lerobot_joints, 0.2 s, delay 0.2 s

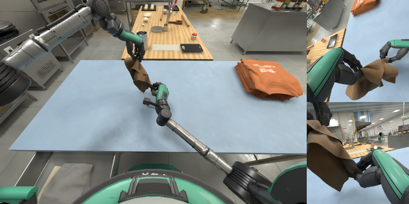R joints 15 17 -47 103 -56 -47 122, 540 3 910, 73 48 -48, 68 -55 48, 0, tips 16 43 122, 21 56 125, 4 56 124, -12 53 122, -28 55 110. L joints 87 35 -70 78 95 -70 -24, 583 80 1060, 0 0 -100, -45 89 0, 0, tips 16 -43 123, 21 -58 125, 4 -58 125, -13 -53 122, -28 -54 109. Torso joints 287. Base. Head 0 48. Camera 113 0 1334, 61 0 -80, 0 -100 0
{"right_j1.pos": 14.7, "right_j2.pos": 17.1, "right_j3.pos": -47.1, "right_j4.pos": 103.4, "right_j5.pos": -56.4, "right_j6.pos": -47.4, "right_j7.pos": 121.9, "right_grip.pos": 0, "right_thumb_x.pos": 16.0, "right_thumb_y.pos": 43.0, "right_thumb_z.pos": 121.9, "right_index_x.pos": 20.6, "right_index_y.pos": 56.3, "right_index_z.pos": 124.9, "right_middle_x.pos": 4.1, "right_middle_y.pos": 56.5, "right_middle_z.pos": 123.9, "right_ring_x.pos": -12.2, "right_ring_y.pos": 53.1, "right_ring_z.pos": 121.9, "right_little_x.pos": -27.8, "right_little_y.pos": 55.0, "right_little_z.pos": 109.6, "left_j1.pos": 86.7, "left_j2.pos": 34.9, "left_j3.pos": -69.8, "left_j4.pos": 77.7, "left_j5.pos": 94.8, "left_j6.pos": -69.6, "left_j7.pos": -23.7, "left_grip.pos": 0, "left_thumb_x.pos": 15.6, "left_thumb_y.pos": -42.6, "left_thumb_z.pos": 122.7, "left_index_x.pos": 21.0, "left_index_y.pos": -58.5, "left_index_z.pos": 125.4, "left_middle_x.pos": 4.1, "left_middle_y.pos": -57.6, "left_middle_z.pos": 124.9, "left_ring_x.pos": -12.9, "left_ring_y.pos": -52.7, "left_ring_z.pos": 121.9, "left_little_x.pos": -27.6, "left_little_y.pos": -54.2, "left_little_z.pos": 109.5, "t1.pos": 286.6, "forward.pos": 0.0, "left.pos": 0.0, "turn_left.pos": 0.0, "pan.pos": 0.0, "tilt.pos": 48.0}

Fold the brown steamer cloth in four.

{"right_j1.pos": 15.5, "right_j2.pos": 18.8, "right_j3.pos": -49.7, "right_j4.pos": 103.5, "right_j5.pos": -57.3, "right_j6.pos": -47.9, "right_j7.pos": 118.1, "right_grip.pos": 0, "right_thumb_x.pos": 17.2, "right_thumb_y.pos": 53.0, "right_thumb_z.pos": 117.9, "right_index_x.pos": 20.7, "right_index_y.pos": 49.0, "right_index_z.pos": 122.5, "right_middle_x.pos": 4.2, "right_middle_y.pos": 54.5, "right_middle_z.pos": 123.2, "right_ring_x.pos": -12.2, "right_ring_y.pos": 53.0, "right_ring_z.pos": 121.9, "right_little_x.pos": -27.7, "right_little_y.pos": 55.0, "right_little_z.pos": 109.6, "left_j1.pos": 84.8, "left_j2.pos": 34.6, "left_j3.pos": -68.0, "left_j4.pos": 73.8, "left_j5.pos": 99.3, "left_j6.pos": -73.1, "left_j7.pos": -36.6, "left_grip.pos": 0, "left_thumb_x.pos": 17.2, "left_thumb_y.pos": -53.7, "left_thumb_z.pos": 118.4, "left_index_x.pos": 20.4, "left_index_y.pos": -49.0, "left_index_z.pos": 122.1, "left_middle_x.pos": 4.4, "left_middle_y.pos": -54.2, "left_middle_z.pos": 123.7, "left_ring_x.pos": -12.9, "left_ring_y.pos": -53.3, "left_ring_z.pos": 121.8, "left_little_x.pos": -27.6, "left_little_y.pos": -54.2, "left_little_z.pos": 109.5, "t1.pos": 287.4, "forward.pos": 0.1, "left.pos": 0.0, "turn_left.pos": 0.0, "pan.pos": -0.1, "tilt.pos": 48.0}
